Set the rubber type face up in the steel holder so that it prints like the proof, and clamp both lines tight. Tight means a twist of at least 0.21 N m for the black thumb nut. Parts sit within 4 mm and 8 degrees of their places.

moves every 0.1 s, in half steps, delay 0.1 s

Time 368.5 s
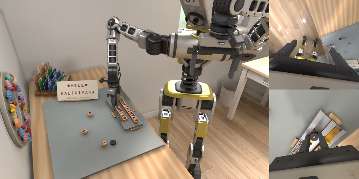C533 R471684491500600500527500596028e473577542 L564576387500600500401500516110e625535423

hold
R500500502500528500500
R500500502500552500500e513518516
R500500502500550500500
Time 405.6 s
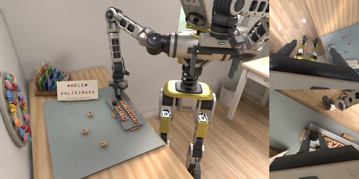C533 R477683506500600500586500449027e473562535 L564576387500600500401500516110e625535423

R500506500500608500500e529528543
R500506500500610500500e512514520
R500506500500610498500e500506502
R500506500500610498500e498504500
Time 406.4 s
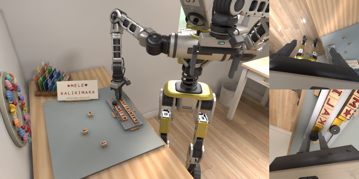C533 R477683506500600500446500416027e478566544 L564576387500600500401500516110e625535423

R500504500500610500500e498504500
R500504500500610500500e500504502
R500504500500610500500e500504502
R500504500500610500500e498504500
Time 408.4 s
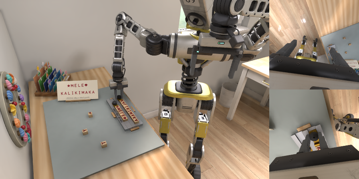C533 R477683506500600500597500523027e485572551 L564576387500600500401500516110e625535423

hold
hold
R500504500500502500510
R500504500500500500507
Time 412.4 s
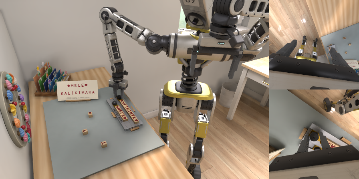C533 R477683507500600500597500477034e467559524 L564576387500600500401500516110e625535423

R500500500500440500500
R500500500500468500500
R500500500
hold
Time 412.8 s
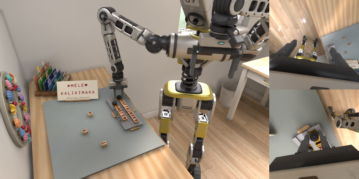C533 R477683507501600500599499516034e465558520 L564576387500600500401500516110e625535423

R500500498498502500466
R500500500
R500500500500500502500
hold
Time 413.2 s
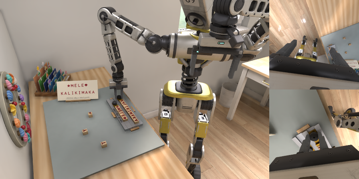C533 R477683506500600499599500515026e465558520 L564576387500600500401500516110e625535423

R500500500500502500500
R500500500500516500500
R500500500500536500500
R500500500500566500500
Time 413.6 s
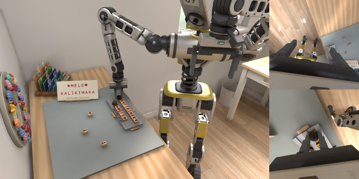C533 R477683506500600500600500507026e466558521 L564576387500600500401500516110e625535423

R500500500500592500500
R500500500500602500500e521512547
R500500500500604500500
R500500500500604500500
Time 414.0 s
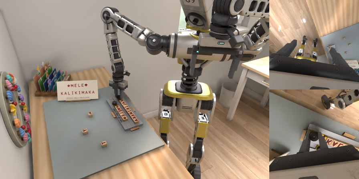C533 R477683506500600500582500443026e469560528 L564576387500600500401500516110e625535423

R500500500500604500500
R500500500500604500500
R500500500500604500500e537526556
R500500500500604500500e531522543
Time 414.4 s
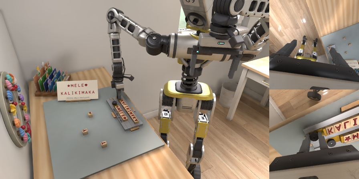C533 R477683506500600500518500402026e474563538 L564576387500600500401500516110e625535423

R500500500500604498500e514512518
R500500500500604498500e503500504
R500500500500604500500e500500502
R500500500500606500500e498498498
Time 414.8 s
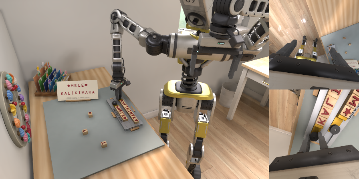C533 R477683506500600500444500417026e479567544 L564576387500600500401500516110e625535423

R500500500500606500500e497498496
R500500500500604500500e500500498
R500500500500604500500e503502504
R500500500500606500500e500500500
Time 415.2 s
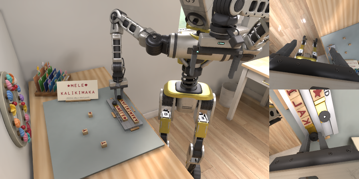C533 R477683506500600500402500481026e478567544 L564576387500600500401500516110e625535423

R500500500500606500500e500500500
R500500500500606500500e500500502
R500500502500606500500e500498500
R500500500500604500500e500498500
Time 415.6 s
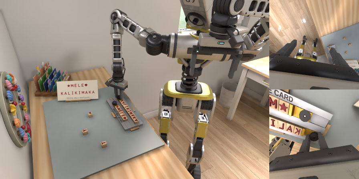C533 R477683506500600500418500557026e479567544 L564576387500600500401500516110e625535423

R500500500500606500500e503500504
R500500500500606498500e500500500
R500500500500606498500e498496498
R500500500500606500500e500498502
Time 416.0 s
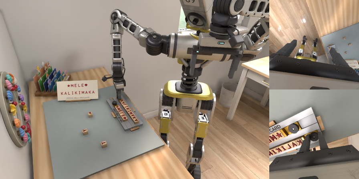C533 R477683506500600500492500600026e479567544 L564576387500600500401500516110e625535423

R500500500500606500500e503500504
R500500500500604500500e500498500
R500500500500604500500e508504511
R500500500500606500500
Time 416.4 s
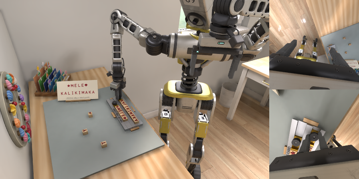C533 R477683506500600500557500583026e479567544 L564576387500600500401500516110e625535423

R500500500500602500500
R500500500500584500500e533528534
R500500500500560500500
R500500500500532500500
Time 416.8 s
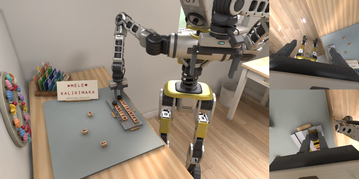C533 R477683506500600500596500528026e485573551 L564576387500600500401500516110e625535423

hold
hold
R500500500500500500510
R500500500500500500508
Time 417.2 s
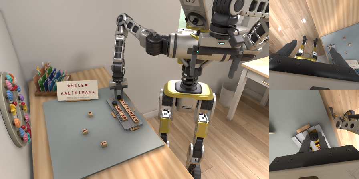C533 R477683506500600500598500520028e487574553 L564576387500600500401500516110e625535423

R500500500500494500500
R500500500500466500500
R500498500500434500500
R500500500500410500500
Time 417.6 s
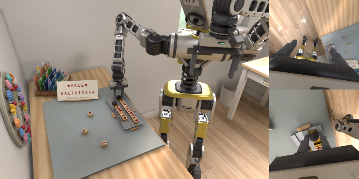C533 R477683506500600500593500536034e486573552 L564576387500600500401500516110e625535423

R500500500500398500500
R500500500500392500500
R500500500500390500500e459468445
R500500498498392500500
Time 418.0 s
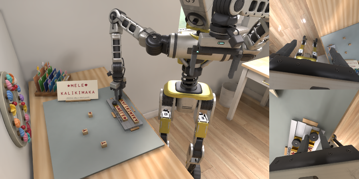C533 R477683507500600500542500591034e477566542 L564576387500600500401500516110e625535423

R500500500498392500500
R500500500500392500500
R500500500500392502500e472484448
R500500500500392502500
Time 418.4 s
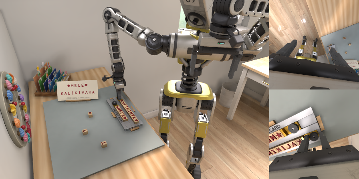C533 R477683506500600500463500593034e470561531 L564576387500600500401500516110e625535423

R500500500500392500500e489494476
R500500500500392500500e496498491
R498500500500392500500e500498498
R500500500500390500500e500500502
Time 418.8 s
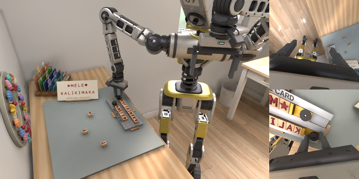C533 R477683507500600500407500536034e467559525 L564576387500600500401500516110e625535423

R498500500500390500500e500500502
R500500500500392500500e500498498
R500500500500392500500e500500500
R500498500500390500500e502500502
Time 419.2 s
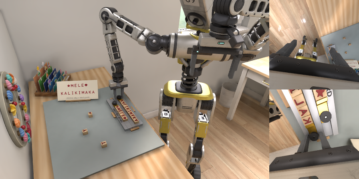C533 R477683506500600500410500457034e467559525 L564576387500600500401500516110e625535423

R500500500500390500500e500500500
R500500500500390500500e500500498
R500500500500390500500e500500500
R500500500500392500500e500500498
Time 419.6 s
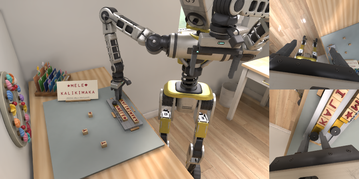C533 R477683506500600500470500405034e467559525 L564576387500600500401500516110e625535423

R500500500500392500500e500500498
R500500500500390500500e500500500
R500500500500390500500e497500496
R500500500500390500500e497498496
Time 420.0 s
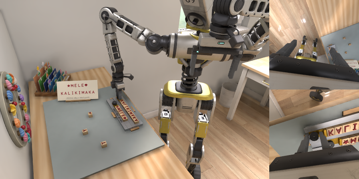C533 R477683506500600500548500413034e467559524 L564576387500600500401500516110e625535423

R500500500500390500500e500500502
R500500500500390500500e503502506
R500500500500394500500
R500500500500404500500
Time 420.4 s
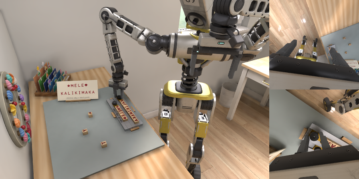C533 R477683506500600500597500475034e467559525 L564576387500600500401500516110e625535423

R500500500500422500500
R500500500498454500500
hold
hold
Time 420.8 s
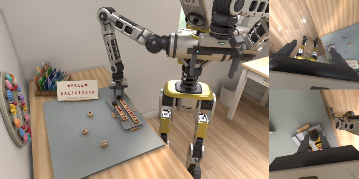C533 R477683506500600499597500523034e465558520 L564576387500600500401500516110e625535423

R500500500500502500466
hold
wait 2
R500500500500502500500
R500500500500516500500
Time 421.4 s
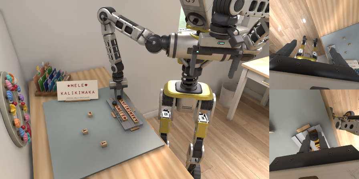C533 R477683506500600499597500522026e465558520 L564576387500600500401500516110e625535423

R500500500502536500500
R500500500502566500500
R500502500500592500500e516508542
R500500500500604500500
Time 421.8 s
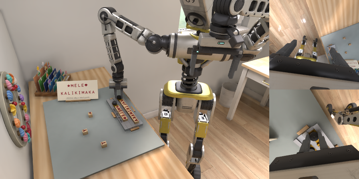C533 R477683506500600500600500495026e466559522 L564576387500600500401500516110e625535423

R500500500500606500500
R500500500500608500500
R498500500500608500500
R498500500500606500500e535524556
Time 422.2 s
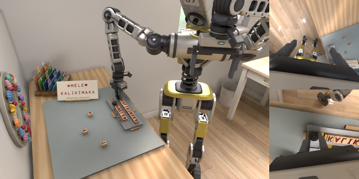C533 R477683506500600500566500425026e471561532 L564576387500600500401500516110e625535423

R498500500500606500500
R500500500500606500500e531524543
R500500500500606500500e514510518
R500500500500608500500e505502507
